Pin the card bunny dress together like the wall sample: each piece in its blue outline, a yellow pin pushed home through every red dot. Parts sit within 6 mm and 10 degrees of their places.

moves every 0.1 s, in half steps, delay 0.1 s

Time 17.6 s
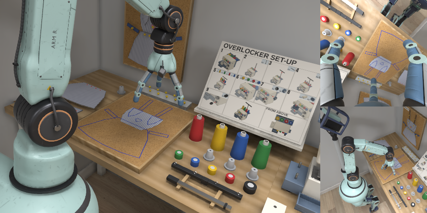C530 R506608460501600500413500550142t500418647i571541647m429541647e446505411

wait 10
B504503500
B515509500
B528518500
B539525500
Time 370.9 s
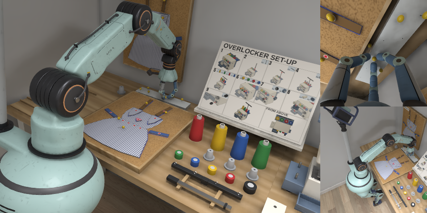C530 R518663566500600500552500585014t500485646i513507647m487508646e479558501

Rt500504500i496497500m503498500
Rt500504500i496497500m503498500
Rt500505500i495497500m504498500
Rt500501500i498499499m501499500
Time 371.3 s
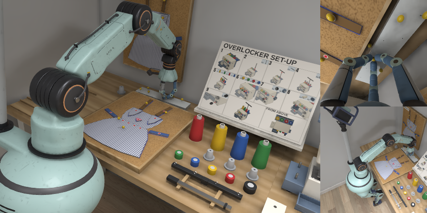C530 R518663566500600500552500585007t500489647i510505647m489506647e479558501

Rt500504498i494497496m505497497
Rt500507496i490494493m510494494
Rt500508495i489494493m511494493
Ri490494494
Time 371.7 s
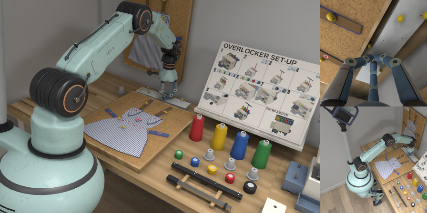C530 R518663566500600500552500585005t500490647i508505646m490506646e479558501

Rm510495494
hold
hold
Rt500504498i494497497m506497497
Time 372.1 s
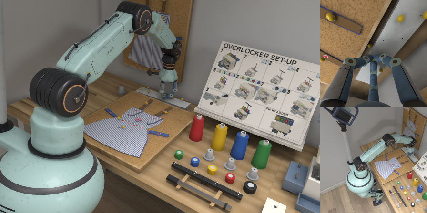C530 R518663566500600500552500585004t500490646i508505646m490506646e479558501

Rt500501500i499499500m501499500
Rt500498500i502501500m499501500
Rt500496500i503502500m497502500
Ri503502499m497502499
Rt500497500
Rt500498500i503502500m499501500
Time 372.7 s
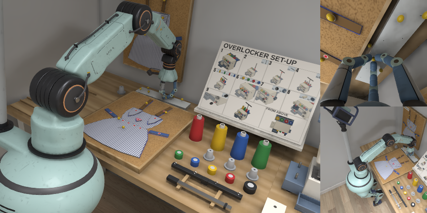C530 R518663566500600500552500585012t500486646i511506646m487507646e479558501

Rt500498500
Rm499500501
R502500501
hold
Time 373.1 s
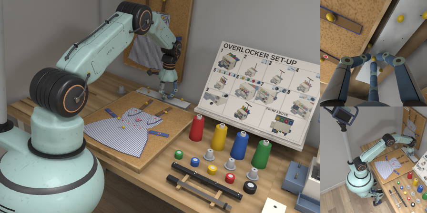C530 R518663566500600500552500585016t500484646i514508646m486508646e479558501

R503500500
Rt500503500i497499500m503499500
Rt500504500i496498500m504498500
Rt500504500m504498500
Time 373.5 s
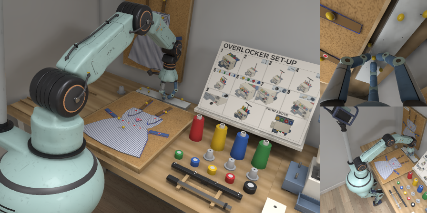C530 R518663566500600500552500585012t500486646i512507647m487507647e479558501

Rt500504500i496497500m504497500
Rt500504500i496497500m504497500
Rt500500501i500499500m505497500
Rt500502499i497498498m504498498
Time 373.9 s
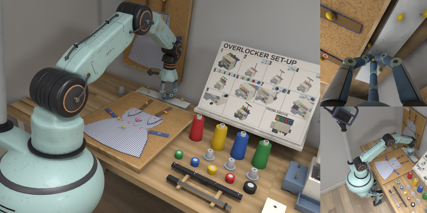C530 R518663566500600500552500585007t500489647i510506647m490505648e479558501

Rt500505497i492496495m507496495
Rt500507496i491496495
Rt500506497
Ri493496496
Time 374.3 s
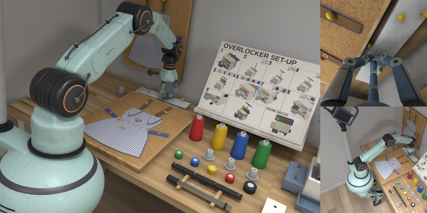C530 R518663566500600500552500585005t500489646i509506646m491505646e479558501

hold
hold
R500498500
R500494500
R500486500
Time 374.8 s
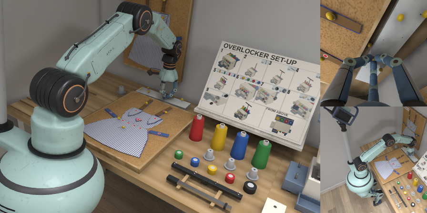C530 R518663566500600500552500585005t500489646i509506646m491505646e479558501

R500480500
R500476500
R500476500
R500482500
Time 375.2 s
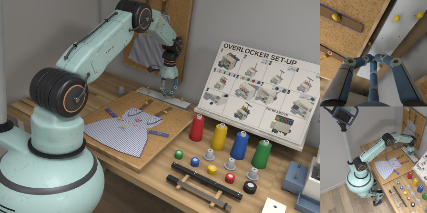C530 R518658566500600500552500585005t500489646i509506646m491505646e478555500

R500490500
hold
hold
hold
R487490487
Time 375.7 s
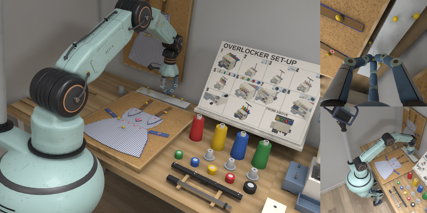C530 R518657566500600500552500585005t500489646i509506646m491505646e478555500

R474482472
R456486456
R442496440
R437500434
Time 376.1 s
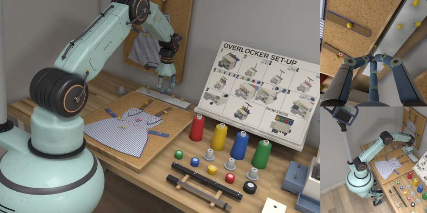C530 R511654559500600500552500585005t500489646i509506646m491505646e473543494

R433500433497500500500t500506496i492494495m508496495
R434500434t500506497i493495496m507496496
R436502433i492494496m508496496
R437502434t500507497i491494495m508495496
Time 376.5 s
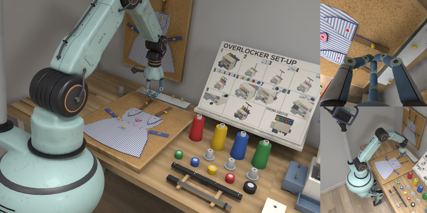C530 R497654544500600500552500585005t500489646i509505646m491505646e466531487

R441502439t500508496i490494494m509495495
R454500452
R467500467
R484500485
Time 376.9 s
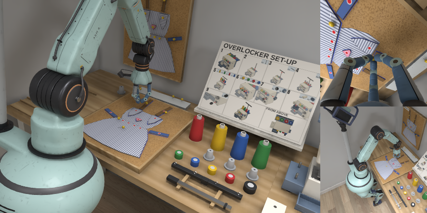C530 R486655532500600500552500585004t500489646i509505646m491505646e461525481

R496500495
hold
hold
hold
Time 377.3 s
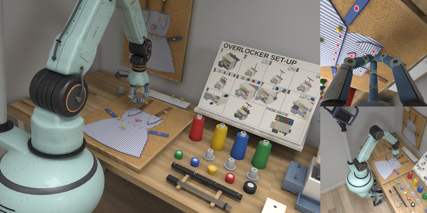C530 R484655531500600499552501585004t500489646i509505646m491505646e461525481

R499508502497500500500
R499514502
R500516500
R500514500
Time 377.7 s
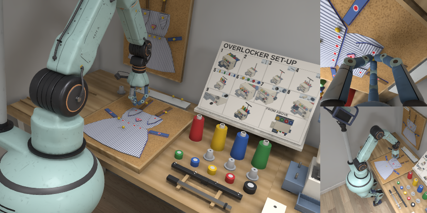C530 R484657531500600498552502585004t500489646i509505646m491505646e462526483

R500510500
hold
R500502500
hold
hold
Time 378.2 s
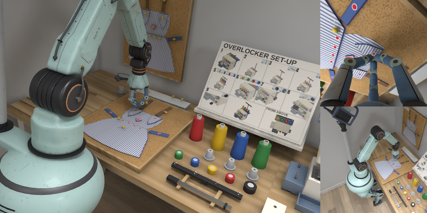C530 R484659531500600498552502585004t500489646i509505646m491505646e462527484

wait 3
R500502500
hold
R500502500
R500502500m508494495
hold
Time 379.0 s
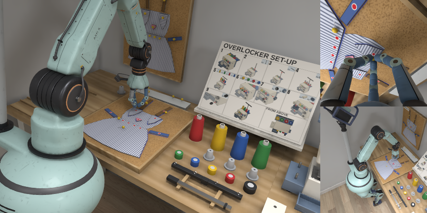C530 R484659531500600498552502585004t500489646i509505646m491505646e462527484

R500500500
hold
hold
hold
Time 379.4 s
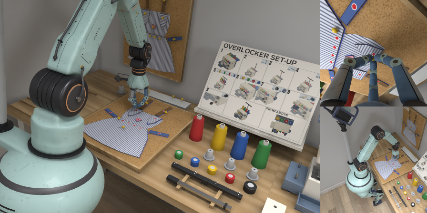C530 R484659531500600498552502585004t500489646i509505646m491504646e462527484

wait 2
Rt501514492i483489488m517490488
Rt501522485i473484478m526485478
Rt501525483i470482474m530483474
Rt501520488i476485481m523487482
R500502500t500513493i481490486m519490486
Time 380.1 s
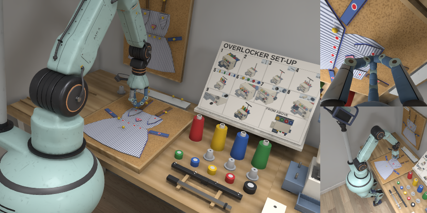C530 R484659531500600498552502585000t500494643i505502644m494503644e462527484

Rt500509495i485492489m515492489
Rt500505497i490495493m511494493
Rt500494503i504503503m500500503
hold
R500504500t500496502i502502501m499501501
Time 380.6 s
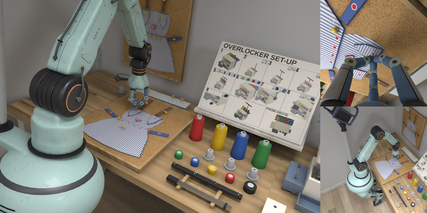C530 R484659531500600498552502585000t500491645i507503645m493503646e462527484

R500508500t500504498i494497497m504498497
R500510500m504498496
R500512500t500505498m505498497
R500512500
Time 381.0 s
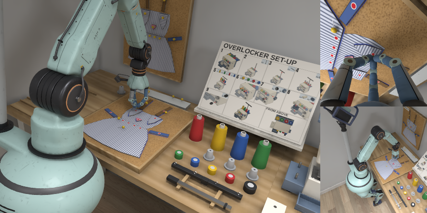C530 R484660531500600498552502585001t500490646i507504645m494503645e463528485

R500512500502500501500
R500512500
R500514500
R500514500
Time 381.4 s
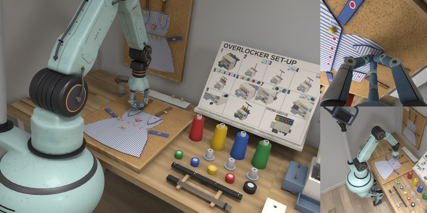C530 R485662531499600499552501585000t500490646i507504645m494503645e463529485

R500512500
R498510499
R498510499
hold
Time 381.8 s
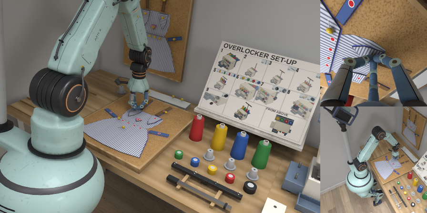C530 R485663531500600499552501585000t500490646i507504645m494503645e464529486

R500510500500500500500
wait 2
R500502500t500502499i497499499m502499499
R500492500t500499500i499500500m501500500
R501478508t500498500i502501500m498501500
R505466519t500492500i507504500m493505500
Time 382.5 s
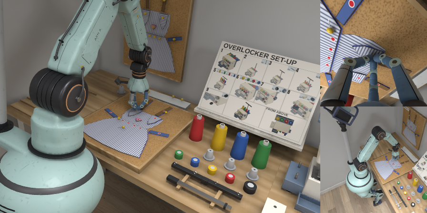C530 R485661531499600499552501585001t500490646i507504646m493503645e463528485

R512470547t500493501i508505501m492505501
R518480575i507504501m493505501
R523494591m495503501
R525502595t500499500
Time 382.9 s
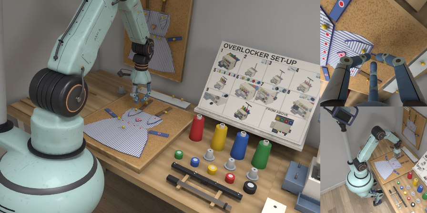C530 R488656543499600499552501585017t500483646i515508646m486508646e464532489

R524506597503500500500t500499500
R524506597
R524506594
R523506591
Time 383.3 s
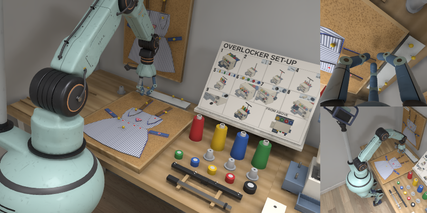C530 R493657564499600499552501585020t500482646i515509647m484509646e466546500

R518504572
R511504549
R506502525
hold
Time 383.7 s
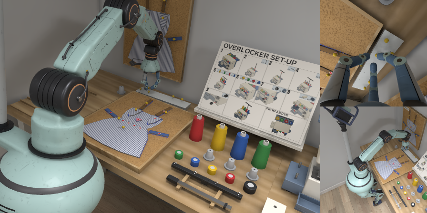C530 R496658578499600499552501585020t500482646i516509647m484509646e468556506

hold
hold
R500510500501500498500
R500522500
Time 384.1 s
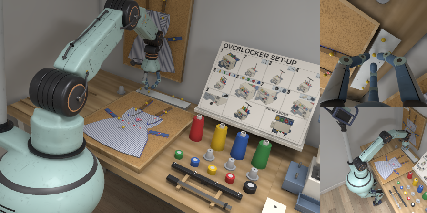C530 R496658578500600500552500585020t500482646i516509647m484509646e468556506

R500526500
R502522501
R502514501
hold
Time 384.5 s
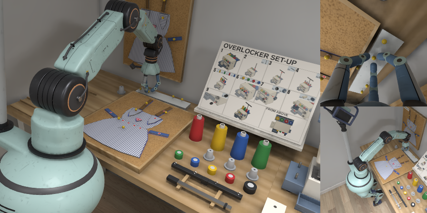C530 R496663578500600500552500585020t500482646i516509647m484509646e468559507

hold
Rt500505500i496498500m504498500
hold
Rt500505500i496498500
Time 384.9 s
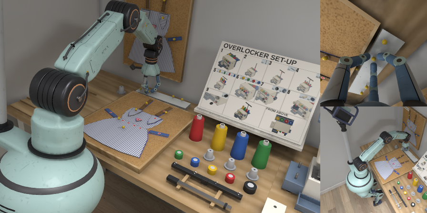C530 R496663578500600500552500585015t500485647i513508647m486508646e468559507

Rt500505500i495497500m504498500
Rt500505500m504498500
Rt500505500i495497500m504498500
Rt500503500i499499500m500499500
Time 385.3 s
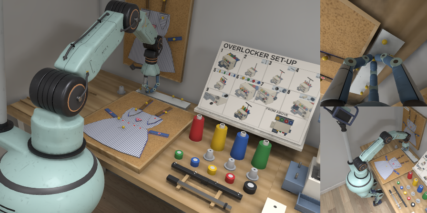C530 R496663578500600500552500585006t500490647i510506647m489506647e468559507

Rt500503498i495497497m504497497
Rt500506496i491495494m508495495
Rt500508495i488493492m511494493
Rt500506497i491495495m509496496
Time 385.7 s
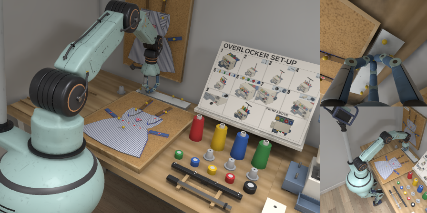C530 R496662578500600500552500585000t500493645i506503645m492504645e468559507

Rt500502499i496498498m504498498
hold
hold
R500500500
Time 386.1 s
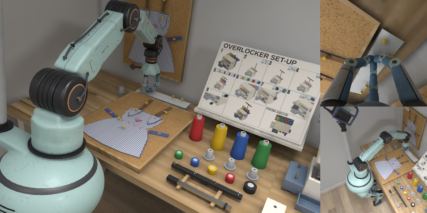C530 R496662578500600500552500585000t500493645i506504645m492504645e468559507

hold
hold
hold
Rt500500499i499499500m501500500
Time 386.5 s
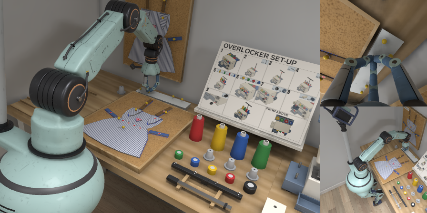C530 R496662578500600500552500585000t500492645i506504645m492504645e468559507

Rt500498501i502501501m498501501
Rt500492501i508504501m494504501
Rm494504501
hold
Ri503502501
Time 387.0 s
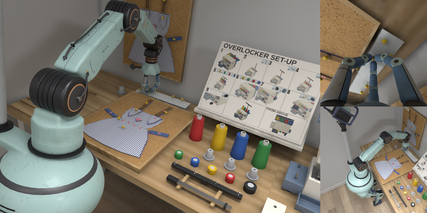C530 R496662578500600500552500585013t500485646i512507646m487507646e468559507

R500502500m499501501
R500504500
R500506500t500499500
hold
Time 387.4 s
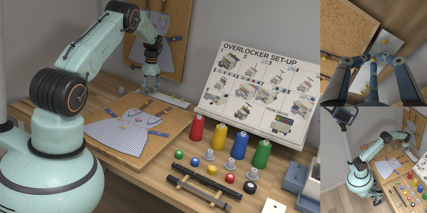C530 R496663578500600500552500585016t500484646i514508647m485508647e468559507

hold
Rt500503501i497498500m503498500
Rt500504501i496497500m505497500
Rt500504500i495497500
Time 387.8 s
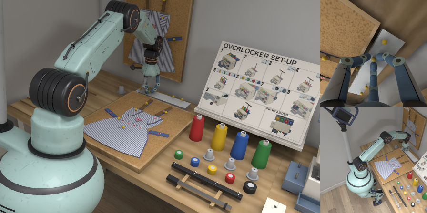C530 R496663578500600500552500585013t500486647i512507647m487507647e468559507

Rt500506500i495497500m505497500
Rt500506500i495497500m505497500
Rt500501499i498499499m502499499
Rt500503497i493496496m507496496
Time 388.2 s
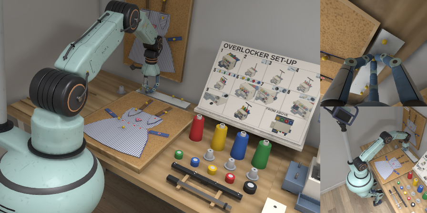C530 R496663578500600500552500585007t500489648i510506648m490506648e468559507

Rt500507495i489494492m511494492
Rt500509495i488494492m512493492
Ri489495493m511494493
Rt500508496i490495494
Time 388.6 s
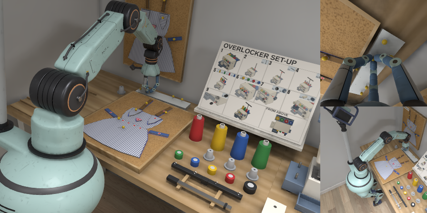C530 R496663578500600500552500585005t500489646i509505646m491505646e468559507

hold
hold
Rt500505498i494497497m507496497
Rt500501500i499499500m501499500
Rt500498500i501501500m498501500
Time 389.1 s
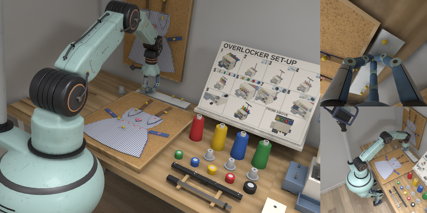C530 R496663578500600500552500585006t500489647i509505647m490505647e468559507

Rt500496500i503502500m497502500
Rt500496499i503502499m497502499
hold
Rt500499500i503502500m498501500
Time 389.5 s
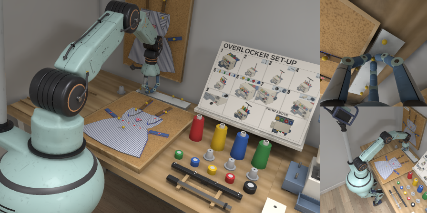C530 R496663578500600500552500585013t500484646i512507646m487507646e468559507

Rm498501500
hold
Rt500499500
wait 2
Rt500504500i496498500m504498500
hold
